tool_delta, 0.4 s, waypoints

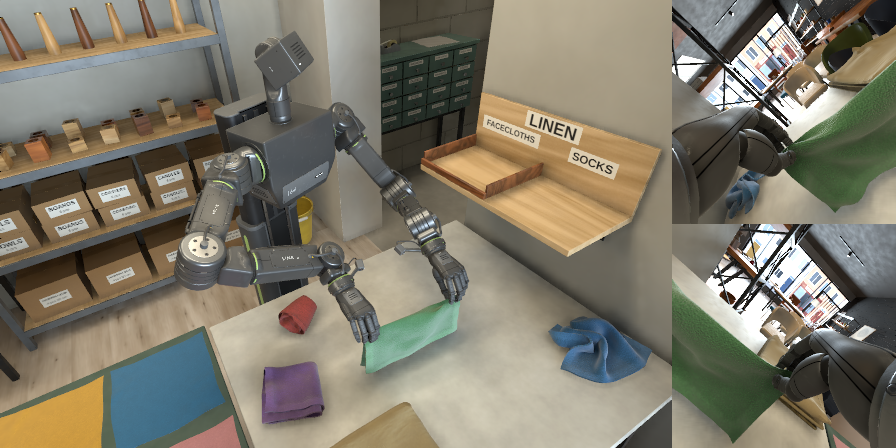R 22 755 604, 20 92 -33, 48 -39 -79, 3, tips 14 35 102, 18 50 105, 3 52 105, -11 46 102, -23 48 92. L 225 756 707, 15 92 -35, -38 38 84, 5, tips 14 -35 103, 18 -53 105, 3 -53 105, -11 -48 102, -23 -50 92. Base. Camera 907, -4 58 81, 100 8 0

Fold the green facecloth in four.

R455541507488500500497t500506498i499494498m500497499r500499500l500499500 L538442513512503508495t500493497i499506498m500502499r500500500
